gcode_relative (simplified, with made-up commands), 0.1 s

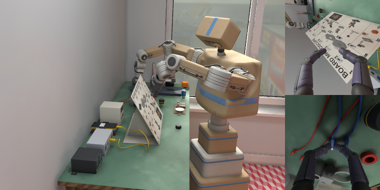R 406 -541 24, 13 8 -99, -99 0 -13, 1, tips 0 -9 145, 0 8 145. L 443 94 280, 5 -77 -64, 4 64 -77, 33, tips 0 25 146, 0 -24 146. Base. Camera 807 1597 785, -19 -93 -33, -98 20 1

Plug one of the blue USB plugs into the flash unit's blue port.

T1 G91 G1 X3.1 Y2.1 Z8.4 A-0.1 B-0.2 C-0.5 S0.0
T2 G91 G1 X0.0 Y0.0 Z0.0 A0.0 B0.0 C0.0 S33.2
